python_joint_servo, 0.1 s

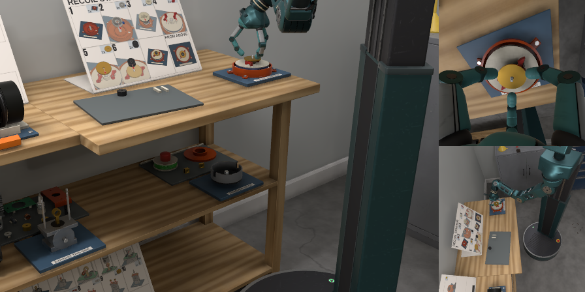R joints 87 36 72 39 -96 112, 180 -500 73, 0 0 -100, -98 17 0, 54, tips 0 -35 143, 30 17 143, -31 18 143. Torso joints 722. Base. Camera 351 1373 555, -3 -92 -40, -100 3 2
arm.servo_j([1.511, 0.635, 1.265, 0.684, -1.680, 1.962])
arm.gripper.move(0.054)
arm.move_thumb(0.000, -0.035, 0.143)
arm.move_index(0.030, 0.017, 0.143)
arm.move_middle(-0.031, 0.018, 0.143)
torso.move(0.722)
base.move(0.000, 0.000, 0.000)

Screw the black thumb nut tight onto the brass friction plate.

arm.servo_j([1.481, 0.608, 1.393, 0.682, -1.724, 2.034])
arm.gripper.move(0.057)
arm.move_thumb(0.000, -0.036, 0.143)
arm.move_index(0.032, 0.018, 0.143)
